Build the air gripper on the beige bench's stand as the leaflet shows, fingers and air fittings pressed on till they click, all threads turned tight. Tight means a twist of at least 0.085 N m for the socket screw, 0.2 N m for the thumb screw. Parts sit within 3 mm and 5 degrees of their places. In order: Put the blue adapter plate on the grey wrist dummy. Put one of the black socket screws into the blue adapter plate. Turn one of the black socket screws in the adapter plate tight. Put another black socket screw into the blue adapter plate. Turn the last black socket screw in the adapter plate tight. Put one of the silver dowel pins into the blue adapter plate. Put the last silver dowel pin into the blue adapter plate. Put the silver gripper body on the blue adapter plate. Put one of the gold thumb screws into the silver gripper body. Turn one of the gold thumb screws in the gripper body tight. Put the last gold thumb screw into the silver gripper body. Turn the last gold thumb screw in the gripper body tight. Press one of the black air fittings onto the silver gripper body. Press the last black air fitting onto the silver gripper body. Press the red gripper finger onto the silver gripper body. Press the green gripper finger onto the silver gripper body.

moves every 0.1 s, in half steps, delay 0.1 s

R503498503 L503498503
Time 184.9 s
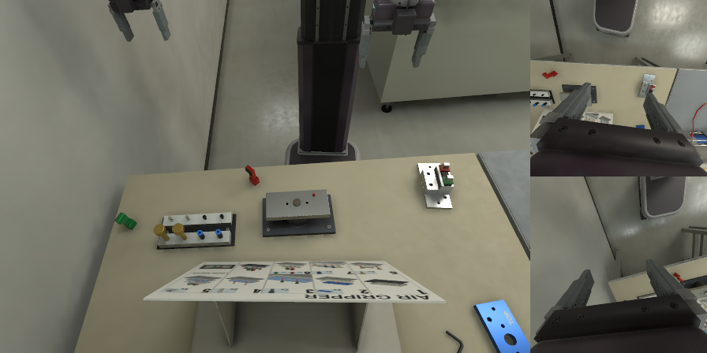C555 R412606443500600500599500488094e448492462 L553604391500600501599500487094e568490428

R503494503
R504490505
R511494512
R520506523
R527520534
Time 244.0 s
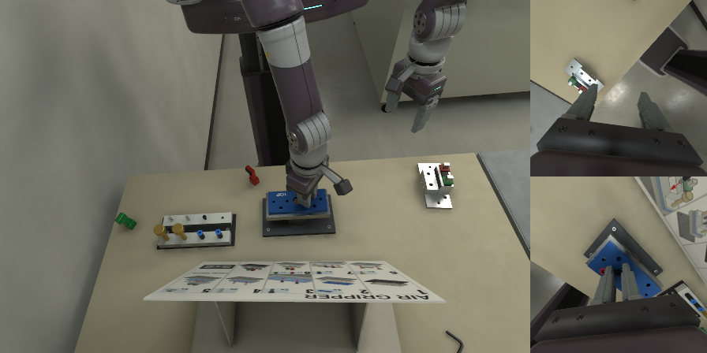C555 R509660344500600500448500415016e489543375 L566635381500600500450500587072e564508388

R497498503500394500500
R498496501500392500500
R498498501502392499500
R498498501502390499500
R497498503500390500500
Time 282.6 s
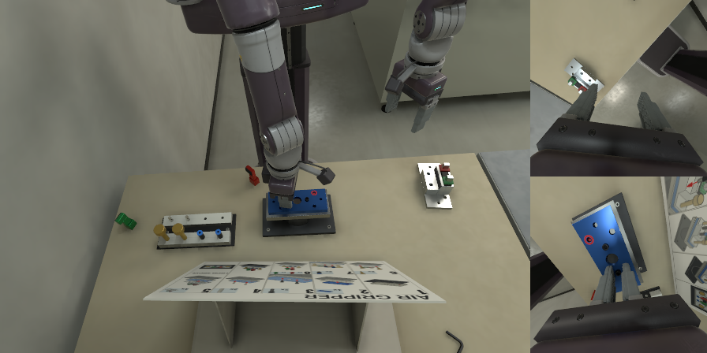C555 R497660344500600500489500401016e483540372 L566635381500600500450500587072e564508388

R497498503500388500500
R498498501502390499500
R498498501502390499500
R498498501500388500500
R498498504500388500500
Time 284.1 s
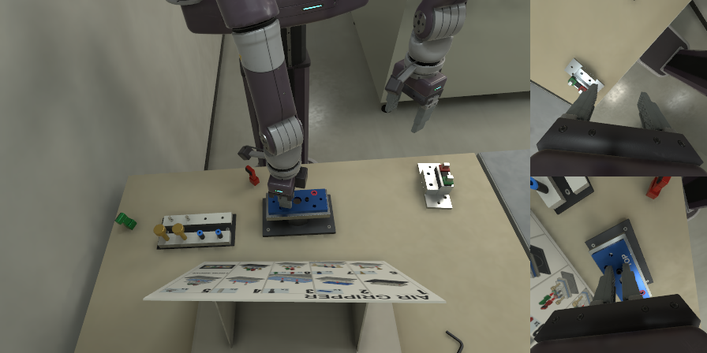C555 R497660344500600500516500599016e483540372 L566635381500600500450500587072e564508388

R497498503499388498500
R498498501500390500500
R498498501500390500500
R498498501500388500500
R498498501500388500500
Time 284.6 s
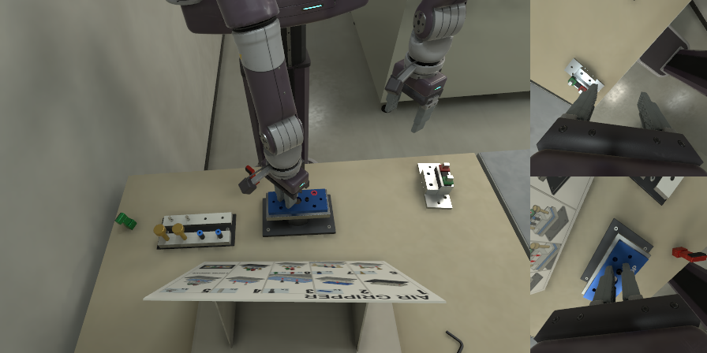C555 R497659344500600500424500565016e483540372 L566635381500600500450500587072e564508388

R498498501500392500500
R498498501500408500500
R498498501499430498500
R500500503500460497500
R497500503500486500500
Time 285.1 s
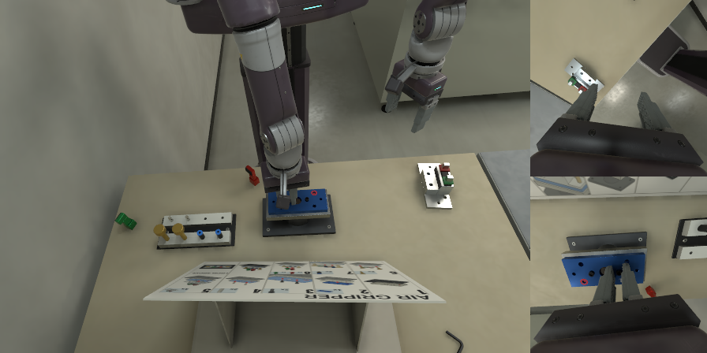C555 R497659344500600500402500482016e483540372 L566635381500600500450500587072e564508388

R497498503500498500500
R498498501500500500484
R498498501
hold
hold
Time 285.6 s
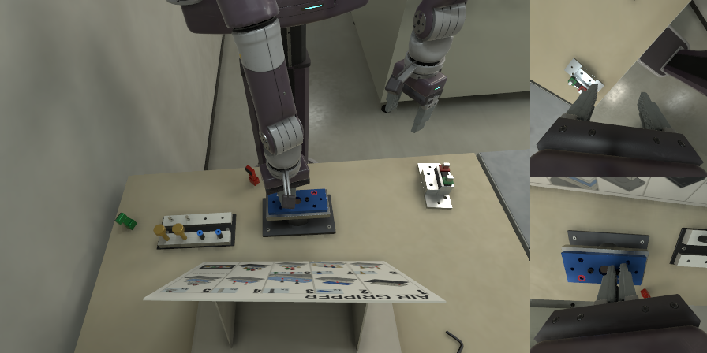C555 R497660344500600500403500475009e483540372 L566635381500600500450500587072e564508388

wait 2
R498498501500528500500
R498498501500558500500
R498498501500584500500
R498498501500600500500
R500498503500610500500
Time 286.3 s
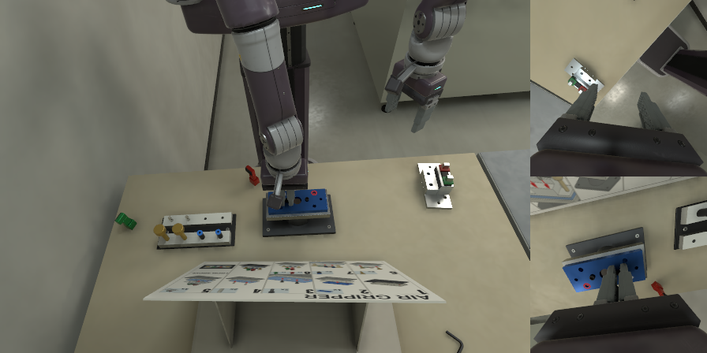C555 R497660344500600500401500513009e482540372 L566635381500600500450500587072e564508388

R500498503498612501500
R500498503498612501500
R501498502500610500500
R501498502500610500500
R501498502500612500500
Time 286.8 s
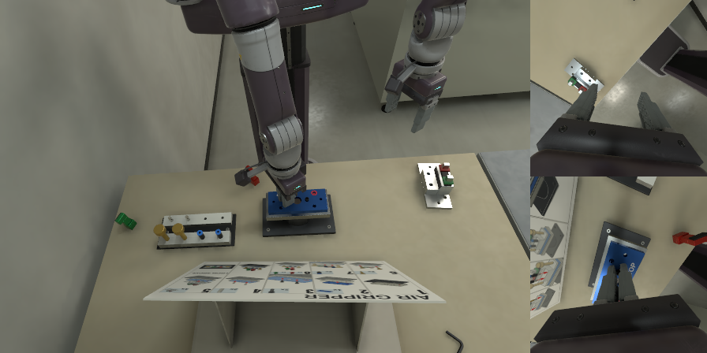C555 R496660345500600500459500591009e483540372 L566635381500600500450500587072e564508388

R500498500500612500500
R500498500499612498500
R500498500499612498500
R500498500500610500500
R500498500500610500500
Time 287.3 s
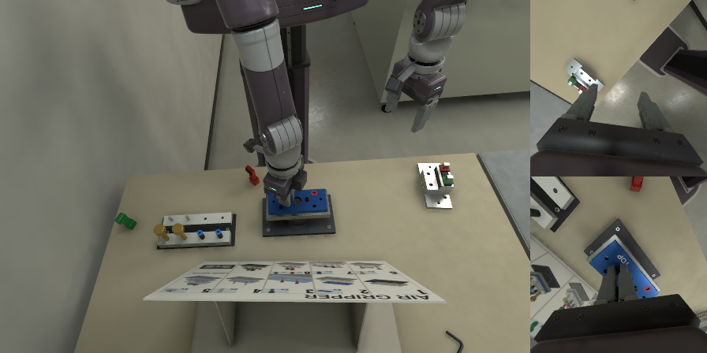C555 R496660345500600500557500582009e482540372 L566635381500600500450500587072e564508388

R500498500498612501500
R500498500497612500500
R499498498497610500500
R499498498499612498500
R499498498500612500500
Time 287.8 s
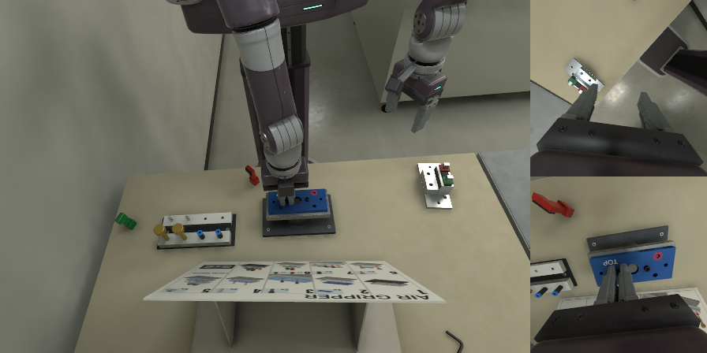C555 R497660345500600500600500494009e483540372 L566635381500600500450500587072e564508388

R499498498500612500500
R499498498497612500500
R499498498497612500500
R497498500498610501500
R497498500500610500500
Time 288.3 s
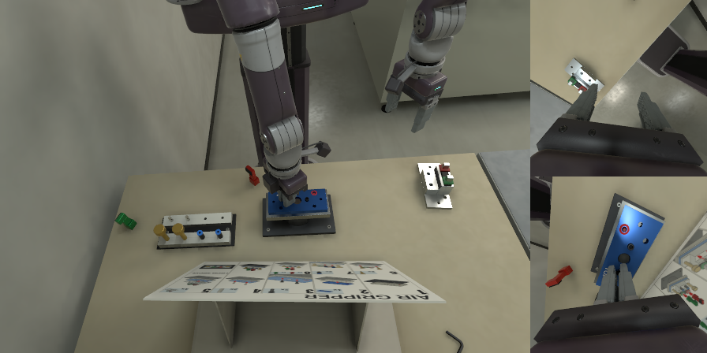C555 R497660345500600500546500411009e483540372 L566635381500600500450500587072e564509388

R497498500500610500500
R497498500498612501500
R497498500498610501500
R498498501498592501500
R498498501498570501510
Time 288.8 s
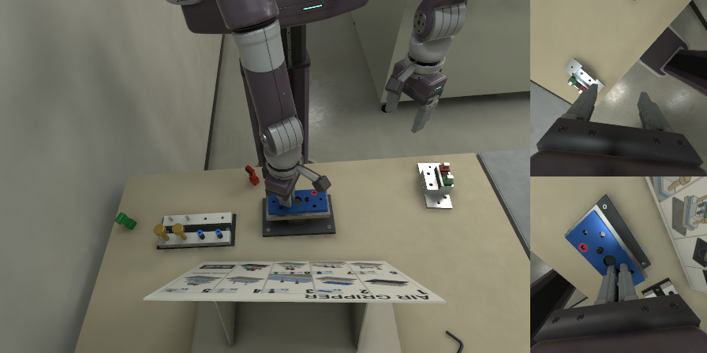C555 R497660345500600501448501415009e482540372 L566635381500600500450500587072e564508388

R498498501498540501507
hold
R497498503500502500500
hold
hold
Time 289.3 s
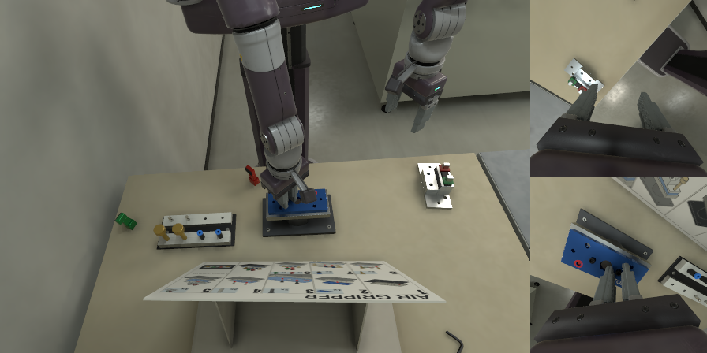C555 R497660344500600500423500437016e483540372 L566635381500600500450500587072e564508388

hold
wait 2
R500500503500478500500
R500498503500452500500
R498498501499424498500
R498498501499404498500
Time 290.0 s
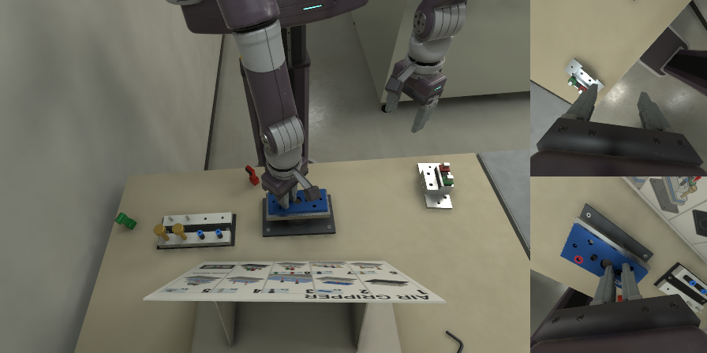C555 R497660344499600500434500425016e483540372 L566635381500600500450500587072e564508388

R497498503500394500500
R498498501502392499500
R498498501502392499500
R498498501500392500500
R497498503500392500500
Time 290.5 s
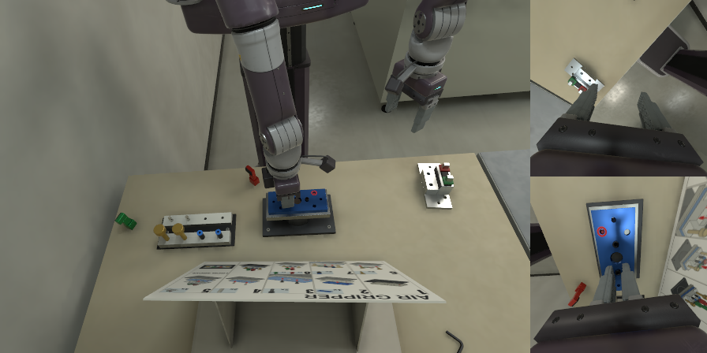C555 R497660344500600500523500403016e482540372 L566635381500600500450500587072e564508388

R498498504500392500500
R500498503500392500500
R498498501500392500500
R498498501500392500500
R498498501502392499500
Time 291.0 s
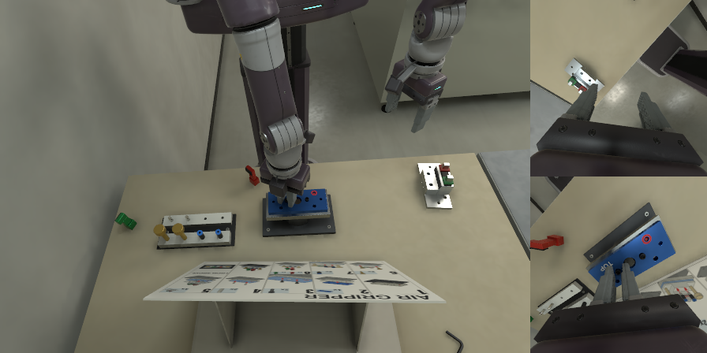C555 R497660344500600500594500466016e483540372 L566635381500600500450500587072e564508388

R498498501502392499500
R497500503500392500500
R497500503500392500500
R498498501500392500500
R498496501500392500500
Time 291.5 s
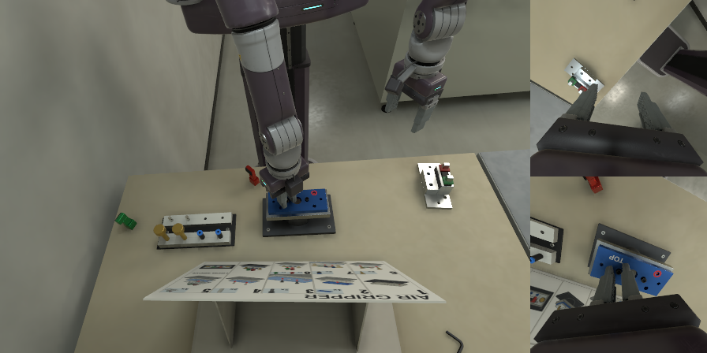C555 R497660344500600500579500561016e482540372 L566635381500600500450500587072e564508388

R500498503500392500500
R500498503500392500500
R498498501500390500500
R497498503499392498500
R497498503499396498500
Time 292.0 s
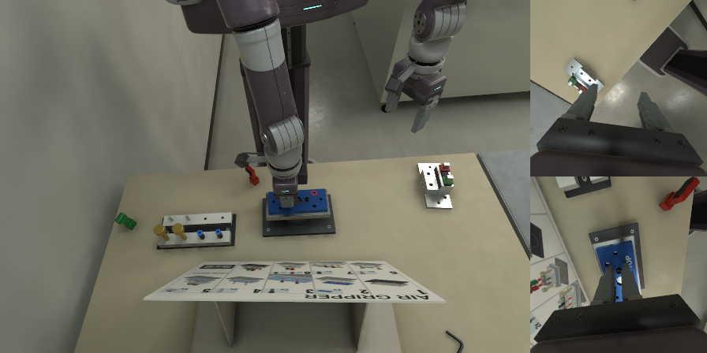C555 R497659344500600500491500600016e483540372 L566635381500600500450500587072e564508388

R498498501500414500500
R498498501500438500500
R498498501500466500500
hold
hold
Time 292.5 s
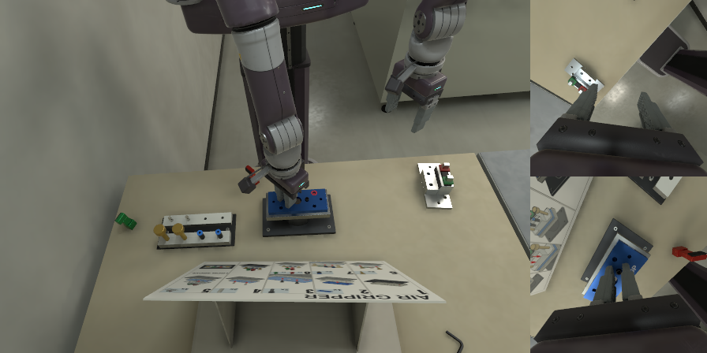C555 R497659344500600500431500572016e482540372 L566635381500600500450500587072e564508388

R498500501500502500484
hold
hold
hold
hold
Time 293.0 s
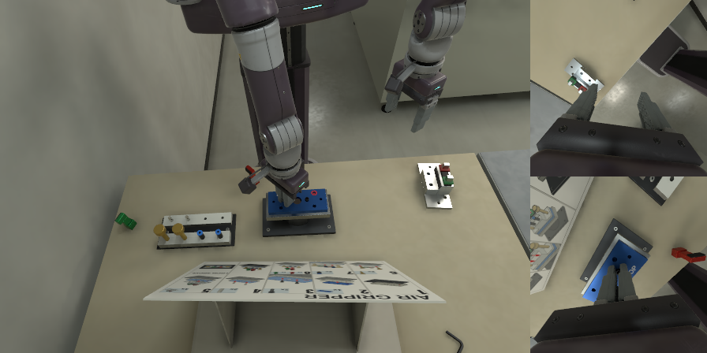C555 R496659345500600500431500572008e482540372 L566635381500600500450500587072e564508388

hold
R500498500500522500500
R500498500500550500500
R500498500499578498500
R500498500497600500500
R500498500498610501500
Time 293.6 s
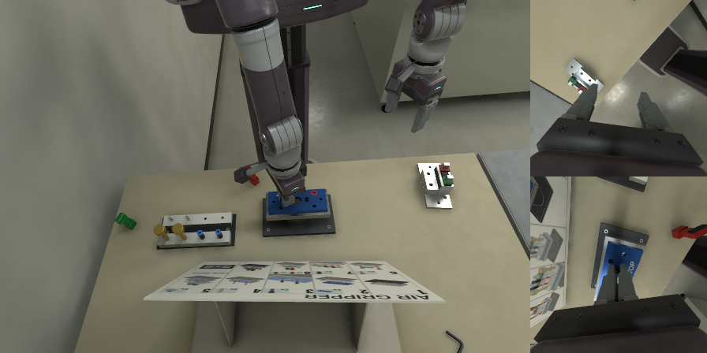C555 R496659345500600500466500594008e482540372 L566635381500600500450500587072e564508388

R500500500500612500500
R500500500500612500500
R500500500499614498500
R500500500499614498500
R500500500500614500500
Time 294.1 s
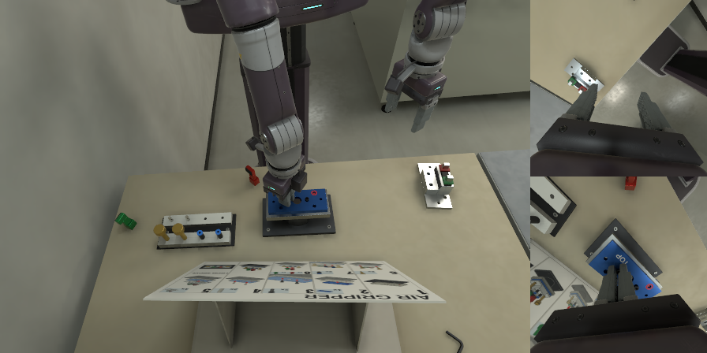C555 R497659345500600500563500578008e482540372 L566635381500600500450500587072e564508388

R500498500500612500500
R500498500497612500500
R500498500497612500500
R500498500499612498500
R500498500499614498500
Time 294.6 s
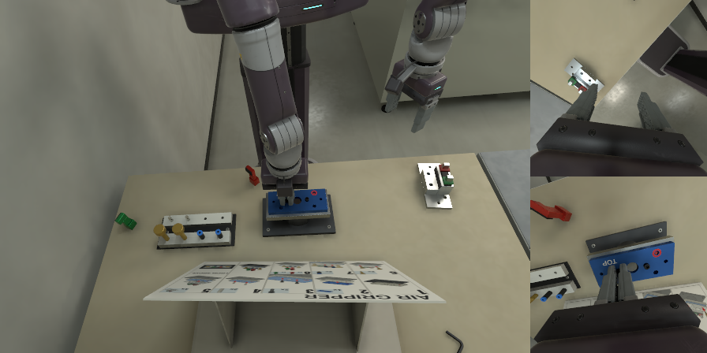C555 R497660345500600500599500486008e483540373 L566635381500600500450500587072e564508388

R500498500500614500500
R500500500500614500500
R500500500500612500500
R500500500497612500500
R500500500498612501500
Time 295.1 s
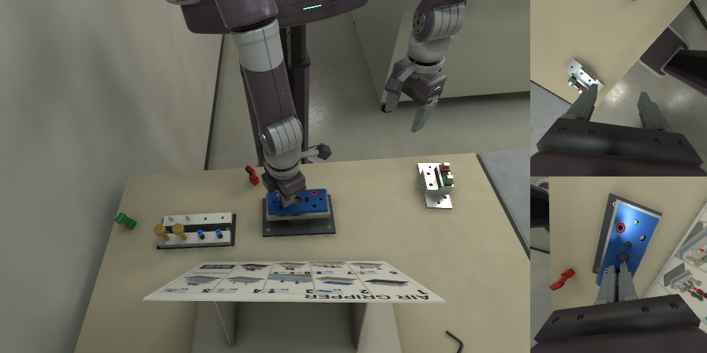C555 R496660345500600501539501408008e482540372 L566635381500600500450500587072e564508388

R500500500500612500500e505498493 Le498500501
R500500500500610500500
R500500500498590501500
R498500501498566501500
R498500501499542498500
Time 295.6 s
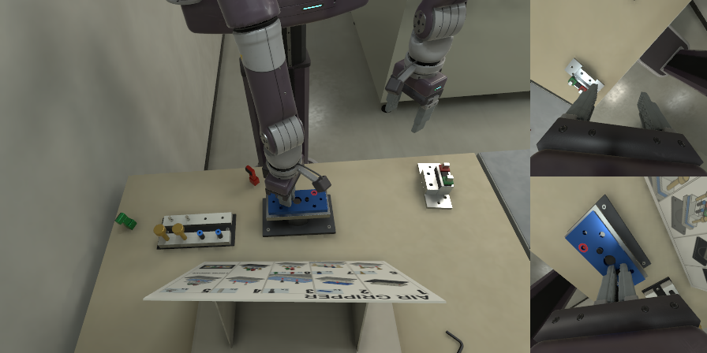C555 R497660345499600500451500413009e483540372 L566635381500600500450500587072e563509389

R498500501499526498500
R497500503500514500500
R497500503500508500500
R497500503500504500500
hold
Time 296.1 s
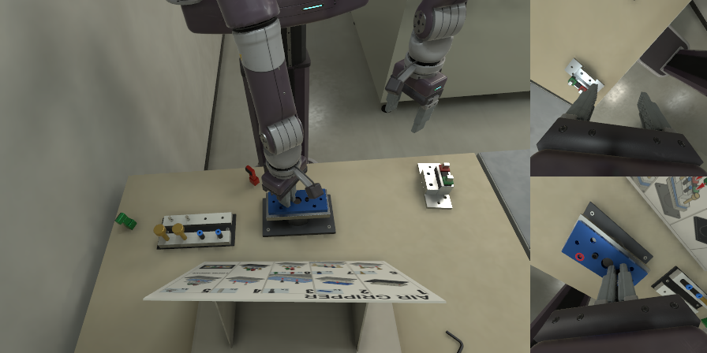C555 R497660344500600500435500424008e483539372 L566635381500600500450500587072e564508389

hold
R497500503500500500510
R497500503500500500509
hold
hold
hold
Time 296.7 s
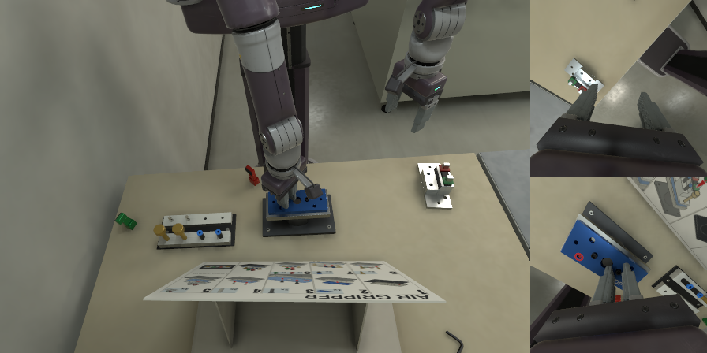C555 R497660345500600500435500424017e483540372 L566635381500600500450500587072e564508389

hold
R498488501
R497478500
R486468502
R470462502
R448464501
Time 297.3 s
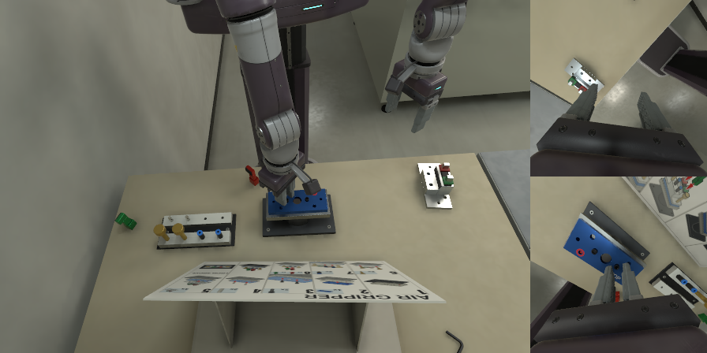C555 R495655345500600500435500424017e482536372 L566635381500600500450500587072e564508389

R423472501
R405482501501502502500
R397490500
R392498501500502500500
R392502501500502500500
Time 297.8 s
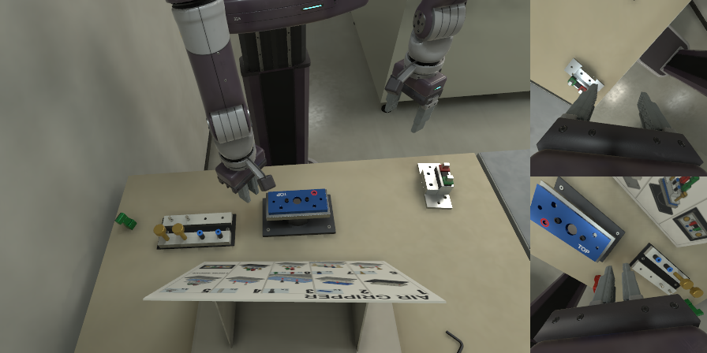C555 R473650344500600500434500425017e468528370 L566635381500600500450500587072e564509388

R391504500
R392506501501502502500
R394508500
R398510499498502501500
R412516500498502501500
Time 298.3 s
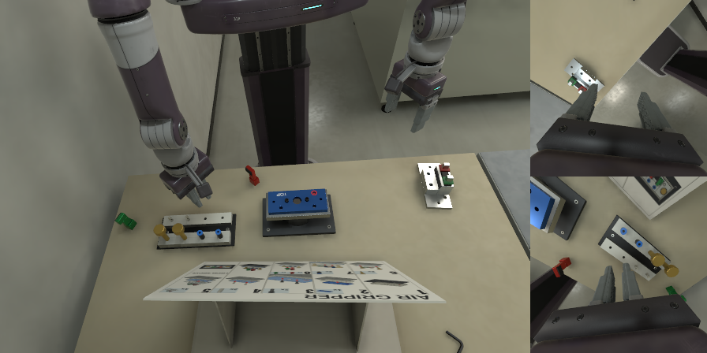C555 R445651343501600500433501426017e447529368 L566635381500600500450500587072e564508389

R432526504
R457536503
R480542502
R493544501
R498540501498502501500
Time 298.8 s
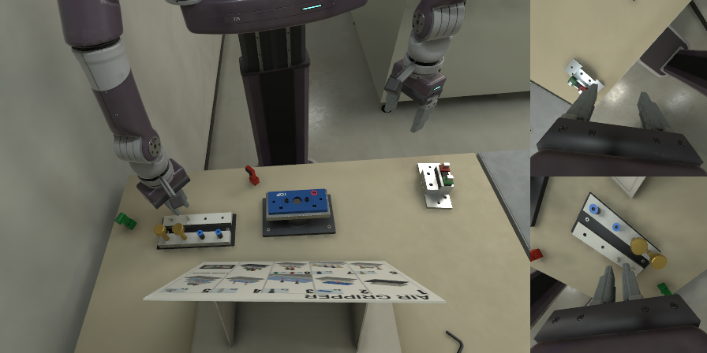C555 R432660343501600500432501426017e436536367 L566635381500600500450500587072e564508389

R498530501
R500516503
R501506502
hold
hold
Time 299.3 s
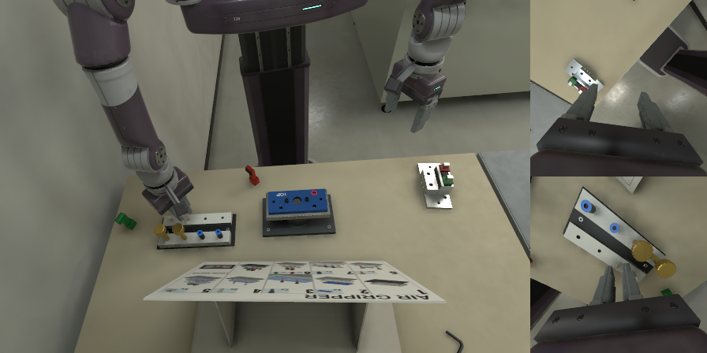C555 R432666343500600500432500427017e435543366 L566635381500600500450500587072e564508389

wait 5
R503502503
R503508503
R500514503
R500518503
R500522503
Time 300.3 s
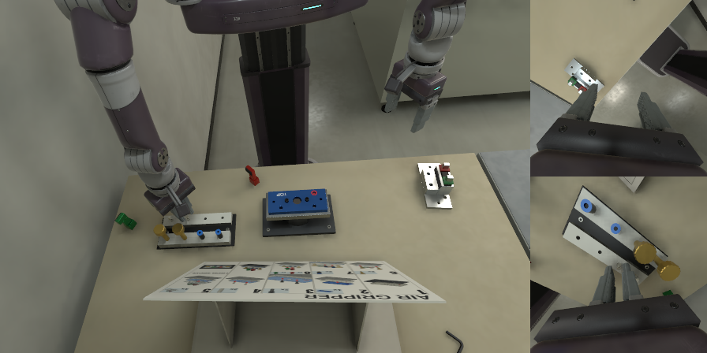C555 R432668343500600500432500427017e436545366 L566635381500600500450500587072e564508389

R500520503
R500514503
R500508503
hold
hold
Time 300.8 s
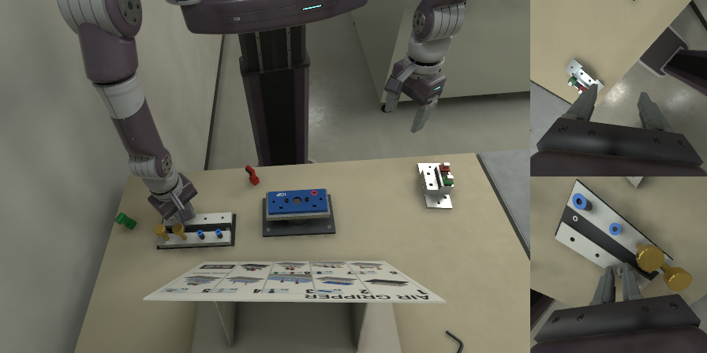C555 R432673344500600500432500427017e435550365 L566635381500600500450500587072e564508389

R501498502500500500483
hold
hold
hold
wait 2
R500490503
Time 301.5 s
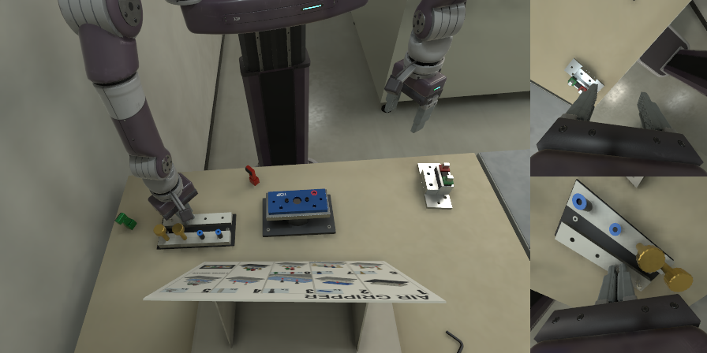C555 R432673344500600500432500427006e436550365 L566635381500600500450500587072e564508389

R500478503
R500460503
R501444502
R506436500500498500500
R514436501501494502500
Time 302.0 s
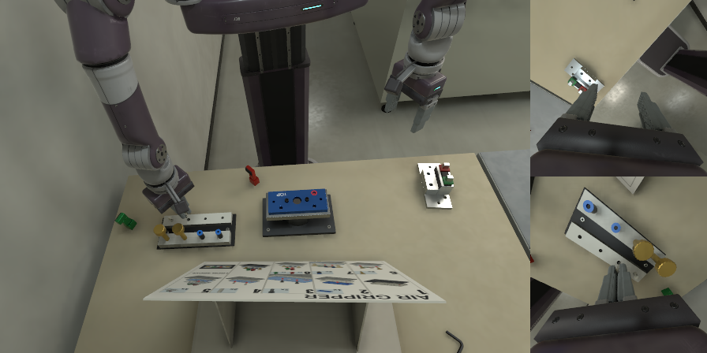C555 R432664344500600499432500427006e436542366 L566635381500600500450500587072e564508389

R530446501503486500500
R548460500502478499500
R565474499502470499500
R575482498500464500500
R581484498500462500500
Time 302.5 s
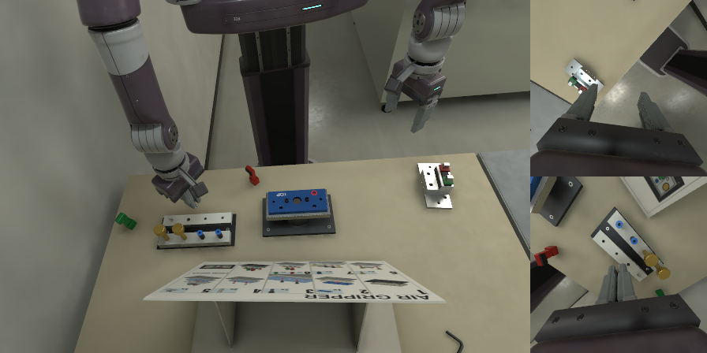C555 R444653343500600500447500415006e444531368 L566635381500600500450500587072e564508389

R582486500499462498500
R581486498500464497500
R581486498502464499500
R581484498502462499500
R580486497499462498500
